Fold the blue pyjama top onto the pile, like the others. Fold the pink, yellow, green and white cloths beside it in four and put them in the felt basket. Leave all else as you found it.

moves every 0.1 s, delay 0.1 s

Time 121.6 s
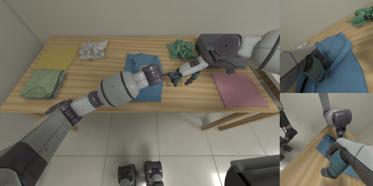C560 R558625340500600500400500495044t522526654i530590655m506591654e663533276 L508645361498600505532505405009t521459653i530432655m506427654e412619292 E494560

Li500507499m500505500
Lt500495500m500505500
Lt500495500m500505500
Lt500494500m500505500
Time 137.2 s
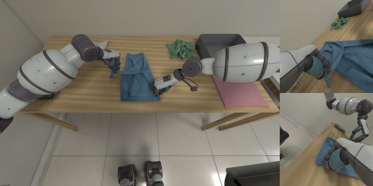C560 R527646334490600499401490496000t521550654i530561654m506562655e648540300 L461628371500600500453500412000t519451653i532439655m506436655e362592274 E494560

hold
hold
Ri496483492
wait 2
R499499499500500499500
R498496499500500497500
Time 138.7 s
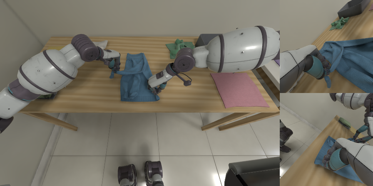C560 R523639334512599500401512496000t520551653i531561654m507562655e639531310 L460628371500600500453500412000t519451653i532439655m506436655e361592274 E494560

R486494499500500491500
R486495498501500490500
R486496498501499490500
R486498498500500491500e469487522
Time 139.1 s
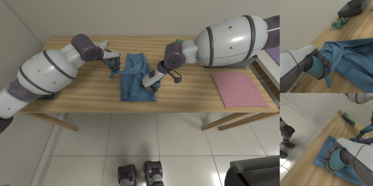C560 R518636334526597501403526496000t520551653i531561654m507562655e629527319 L460628371500600500453500412000t519451653i532439655m506436655e362592274 E494560

R486500499500500491500
R486500499500500491500
R487501499500500490500
R487503499501500490500
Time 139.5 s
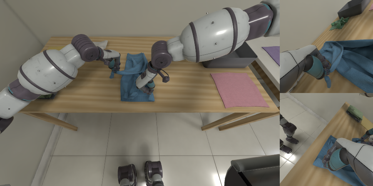C560 R513636333538592501408538496000t520551653i531561654m507562655e616522328 L461628371500600500453500412000t519451653i532439655m506436655e362592274 E494560

R488505498501500491500
R489506498500500491500
R490507499500500491500
R491508499500500491500
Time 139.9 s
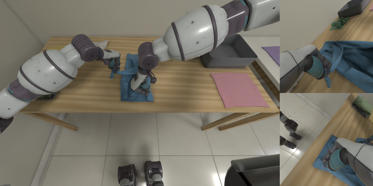C560 R509637333551586502414551496000t520551653i531561654m507562655e602521335 L461628371500600500453500412000t519451653i532439655m506436655e362592274 E494560

R493510499500500490500
R495510500501500490500e468498511
R497509500501499492500e474498508
R497506500501499495500
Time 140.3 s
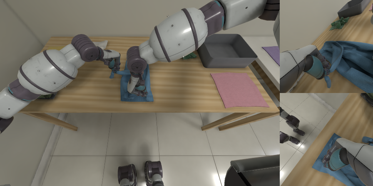C560 R506641332563578502422563497000t520551653i531561654m507562655e588521340 L461628371500600500453500412000t519451653i532439655m506436655e362592274 E494560

R499504499500500497500
hold
hold
hold
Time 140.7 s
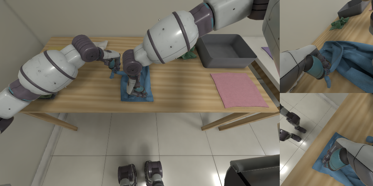C560 R506643332567574503426567496000t520552653i531561654m507562655e582522342 L461629371500600500453500412000t519451653i532439655m506436655e362592274 E494560

hold
R499499500
Rt504520491i498490495m500496496
R498499500t502497498i499508500m499512500
R498498500t501481500i500520501m499522500
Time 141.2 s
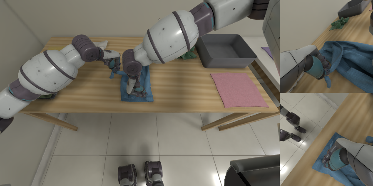C560 R506643332567574503426567496000t520552653i531561654m506562655e582522342 L461629371500600500453500412000t519451653i532439655m506436655e362592274 E494560

R498498500t502480501i500522501
R498498499t501478501i499516500m500515499
R497498499t500489500i499511499m500510499
R497498500m500508499
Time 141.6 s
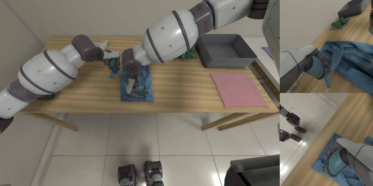C560 R505642332567574503426567496029t522533653i530583655m505583655e582521342 L460629371500600500453500412000t519451653i532439655m506436655e362592274 E494560

R497498500i500504500m500506500
R498498500
R498498500m501502501
hold
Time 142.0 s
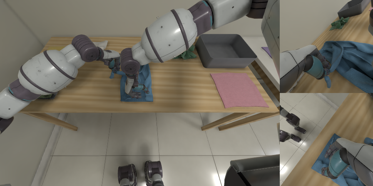C560 R504641332567574503426567497042t522527653i530588654m506591654e581521342 L461629371500600500453500412000t519451653i532439655m506436655e362592274 E494560

Rm500500501
Rm500498500
Rm500497500
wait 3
R496491499500500503500
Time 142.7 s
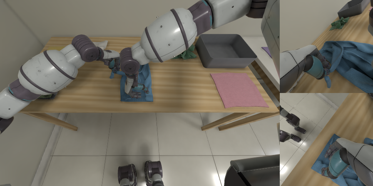C560 R503641332567574503426567496041t522527653i530588654m506589654e581521342 L461629371500600500453500412000t519451653i532439655m506436655e362592274 E494560

R493482499500500507500
R494473500500500512500e529487490
R498470500500501515500
R508469504500503516500
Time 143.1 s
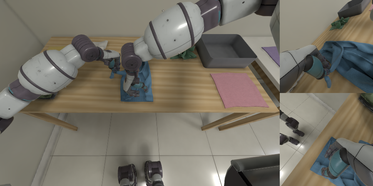C560 R501635332559580503420559496041t522527653i530588654m506589654e587518340 L461629371500600500453500412000t519451653i532439655m506436655e362592274 E494560

R520473509500504516500
R531476515501504516500
R537479518501504515500e570504459
R540484521501505515500e566508455
